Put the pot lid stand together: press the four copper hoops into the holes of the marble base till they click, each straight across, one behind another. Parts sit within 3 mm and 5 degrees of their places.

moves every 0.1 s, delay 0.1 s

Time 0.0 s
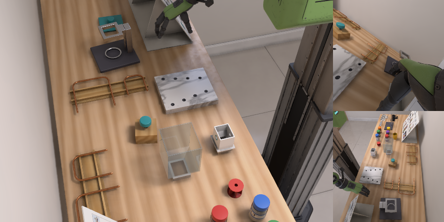C549 R504736550500600500402500479096t515488623i521606624m504606625r487607622e566642600

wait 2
Ri501500500r500489501
Ri502500500m501500500r500458494
Rm502500500r502437467
Rm502500500r503451448
Ri501500500r502480459
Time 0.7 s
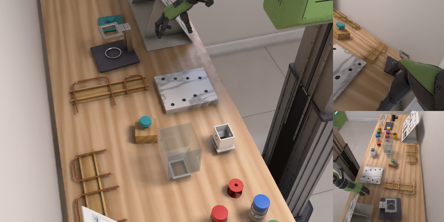C549 R504736550500600500402500479096t515488623i523605624m505606625r489548601e566642600

Rr501497481
Rr500499493
Rr500501495
B498500505
B495500517
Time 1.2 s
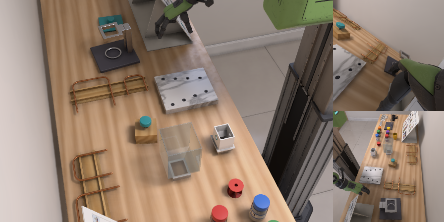C549 R504736550500600500402500479096t515488623i524605624m506606625r490540567e566642600

B489500533
R500499499 B484499549
B480499561
B478499568
B478499569
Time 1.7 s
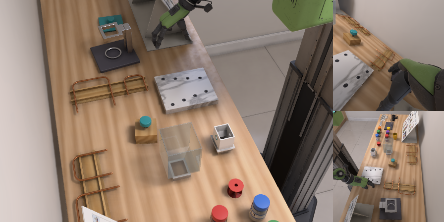C549 R501736536500600500407500464096t515488623i524605624m506606625r490541566e556642596

B478499568
B480499562
B484499551
B488499536
B493500519
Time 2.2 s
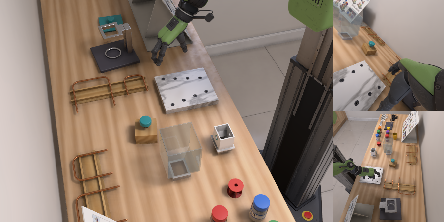C549 R501736517500600500417500444096t515488623i524605624m506606625r490541566e540642587

hold
R500501501
hold
hold
hold
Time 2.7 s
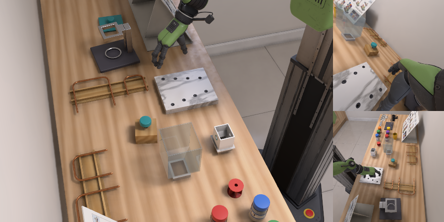C549 R501736515500600500418500442096t515488623i524605624m506606625r490541566e538642585

R497499500500502501500t500508501i500489501m500492500
R492498501500504502500t500512501i500485501m500488500
R485496502500508503500t500513501i500487500m500488500
R480494504501511504500t500512500i500489500m500488500
R475492505501514506500t500513500i500488500m500488500
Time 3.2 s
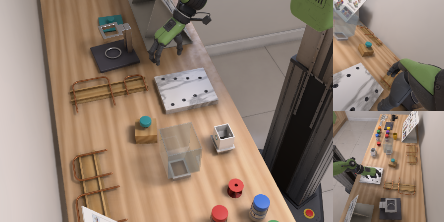C549 R496735516497600500414497449076t515501624i524590625m506593625r490541566e539643585

R473490505500516507500t500512500i500488500m500488500
R474489506499517506500t500512500i500488500m500488500
R475489507499517506500t500510500i500488500m500488500
R476489507499518506500t500509500i500488500m500488500
R478489506498518506500t500509500i500494500m500488500
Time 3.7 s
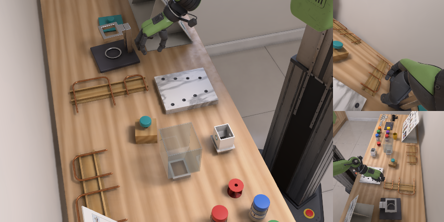C549 R482729520486599502403487478037t515519624i524570626m506573625r490541566e540649584

R480488506498517505500t500510500i500494500m500495500
R480488506498517505500t500506500m500494500
R481488506498517505500t500504500
R483488506497518504500t500503499i500497499m500497499
R485487506497518504500t501512496i499494498m500495497r500500498
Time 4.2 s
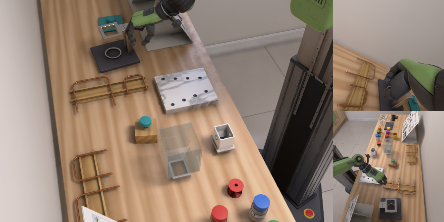C549 R472723523479598504403478510018t515530625i524562626m506562626r490541566e543659581

R486487506497517504500t500502500i500501500m501500500r500499500
R488487506496517504500m500501501
R490488505496518503500r500500501
R492488504495518503500i500501500
R493488504495517503500t500499500
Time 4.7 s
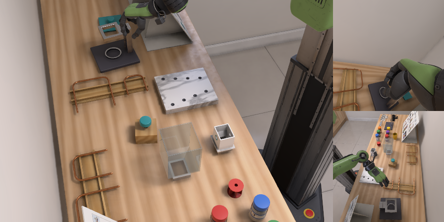C549 R465717526474597504413475543014t515533624i524562625m506562625r490540566e542668575

R495489504495517502500
R496489502495517501500
R497489501495517501500
R499490500495517501500
R500491499494517500500
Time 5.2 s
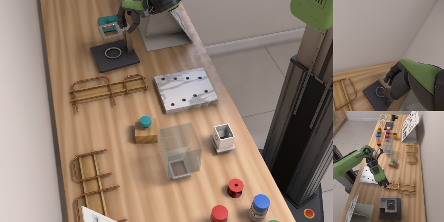C549 R463712527472596503432478570015t515532624i524562625m506562625r490540566e539675568

R501494498494517500500
R500500498495516498500
R499508499495515496500
R499519499496513493500
R499528499496511491500
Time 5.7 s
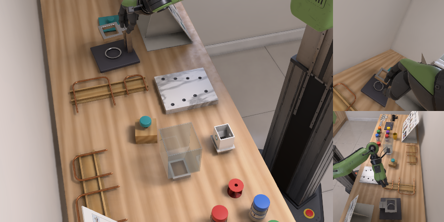C549 R463712526477597501456489589015t515532624i524562625m506562625r490540566e536683557

R499534499497509490500
R499537499497508490500
R499536499497506492500
R499533499497504493500
R500531500498503495500
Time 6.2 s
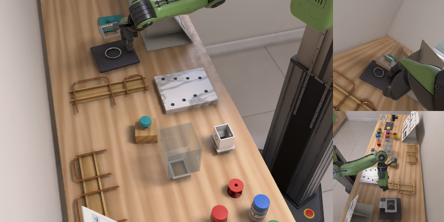C549 R463731525494600497469500595015t515532624i524562625m506562625r490540566e535690546

R500529500498503496500
R501526500498503496500
R501521500498502497500
R501515499499501498500
R501510500499501499500
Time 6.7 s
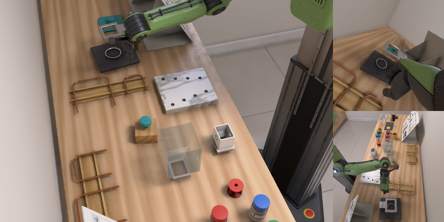C549 R463745525501600494473506596015t515532624i524562625m506562625r490540566e535693539

R501505500
hold
hold
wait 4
R501507496499499500500
R501514492497499499500
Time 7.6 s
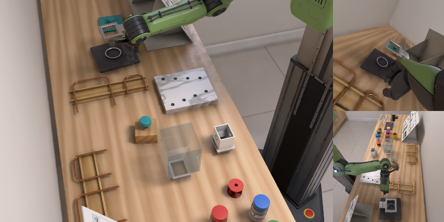C549 R464747525502600493474507596015t515532624i524562625m506562625r490540566e536693538

R502520490496499499500
R502522491496499499500
R502519494
R500512498498500500500
R499508501
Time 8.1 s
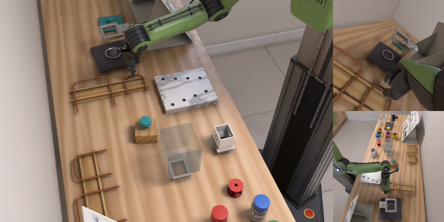C549 R465757521504599488473513595015t515532624i524562625m506562625r490540566e537695534

R500506502
R500505502
R499503503
R498502504
R498501506501500500500
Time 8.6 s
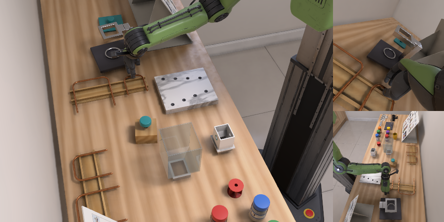C549 R464760522504599487473513595015t515532624i524562625m506562625r490540566e537696534

R499502507
R499503506
R499504504
R499504502
R500504500
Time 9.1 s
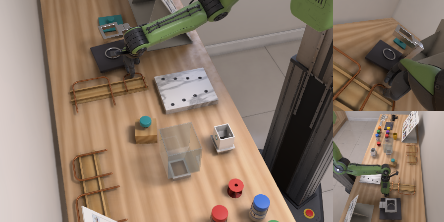C549 R463762525504599488473512595016t515531624i524562625m506562625r490540566e536695534

hold
R501501500
hold
hold
hold
